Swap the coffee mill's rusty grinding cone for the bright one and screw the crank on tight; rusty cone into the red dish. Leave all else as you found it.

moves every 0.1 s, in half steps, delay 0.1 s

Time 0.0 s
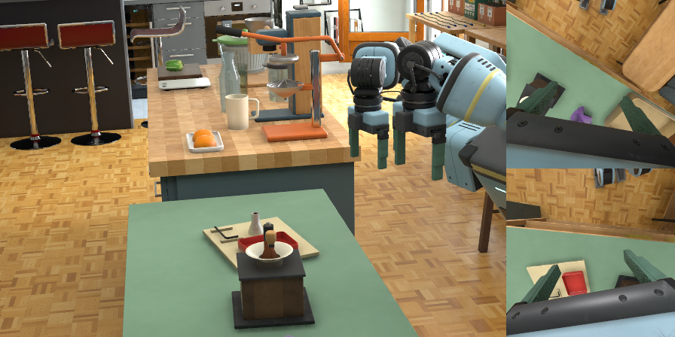C518 R557656736499600500544500410110e588608807 L570634643501600500545500411110e632614613

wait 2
R499498502500502500500
R495498507499504502500
R495496511496506502500
R492494514496508502500
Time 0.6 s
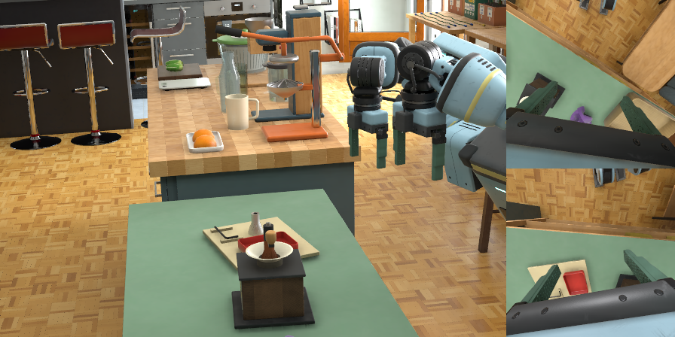C518 R556656737499600499542500409110e588608807 L570634643501600500545500411110e632614613

R489492519496510502500e513504516
R487490522493512503500e518504520
R486488527492514504500e519508525
R484490530492516504500e516512529
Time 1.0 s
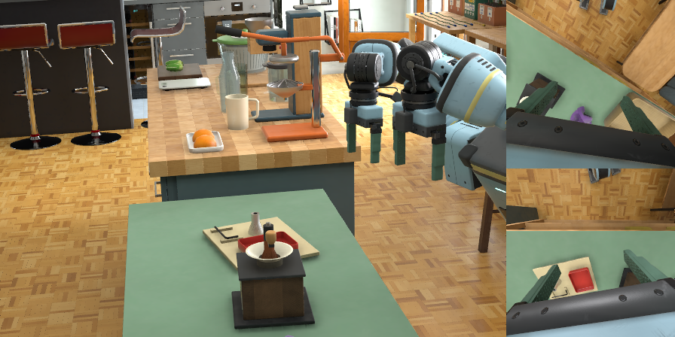C518 R554654741497600495534496406110e590609811 L570634643501600500545500411110e631614613

R484490533490518503500e517516531
R483490535488520504500e520520534
R482490539488522504500e522524535
R483492542488522504500e521528537
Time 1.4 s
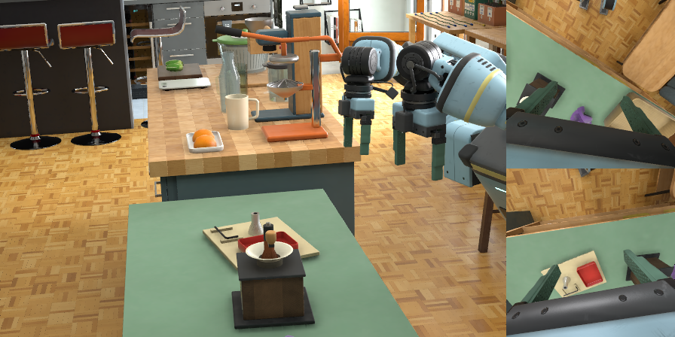C518 R550651750492599487519488402110e596614820 L570634643501600500545500411110e631614613

R483492542486522502500e521530537
R481494541483522503500e520534538
R480498542482522502500e518540537
R481502541481522499500e515544535
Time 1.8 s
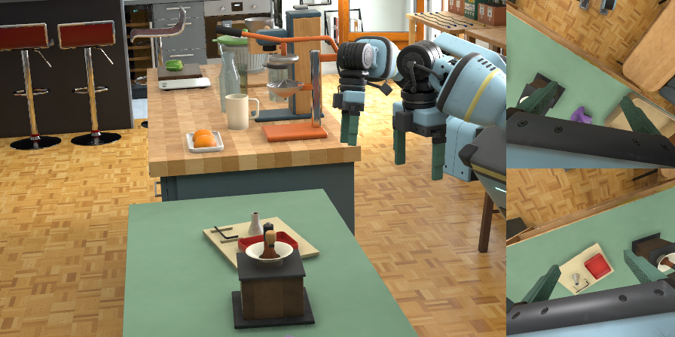C518 R546650758487597477504478403110e599620827 L570634643500600500545500411110e632614613

R484506537481522499500e511548532
R481508533480522498500e508552530
R482512529480520498500e504554525
R481514523481518496500e499556522
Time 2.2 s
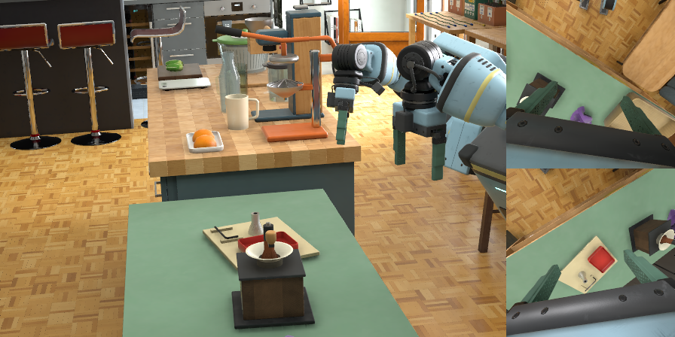C518 R542652767483591463486461409110e602634835 L570634643501600500545500411110e632614613

R480516515479516495500e493556517
R480518508477514494500e488560514
R478518499480512493500e483556507
R477518491480510493500e477554501
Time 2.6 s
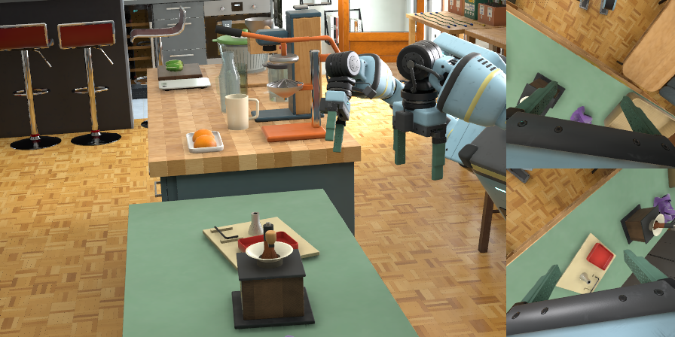C518 R538655769482586452476449418110e600644838 L570634643500600500545500411110e632614613

R478516482480508493500e471556496
R478514472483506493500e465550490
R479512463486504492500e463542484
R479510456487502494500e459540478
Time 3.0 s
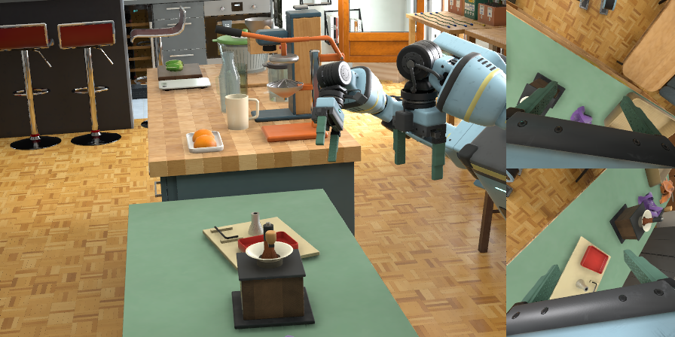C518 R533659765484579441468439427110e594655837 L570634643500600500545500411110e632614613

R482504449487500494500e455532473 Le503498500
R483500444490500493500e454524472
R488500438492500490500e448516463
R490506437499502484500e450508463
